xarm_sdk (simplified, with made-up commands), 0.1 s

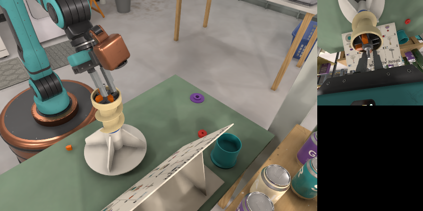R 717 -148 318, 52 -11 -85, 22 98 0, 18. Base. Camera 1092 -475 724, -39 61 -69, 84 55 2
arm.set_servo_cartesian([717.3, -147.7, 318.5, -180.0, 31.9, 167.5])
arm.set_gripper_position(137)
base.move(0.0, 0.0, 0.0)

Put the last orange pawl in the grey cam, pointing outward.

arm.set_servo_cartesian([678.2, -144.7, 341.6, -180.0, 31.8, 171.1])
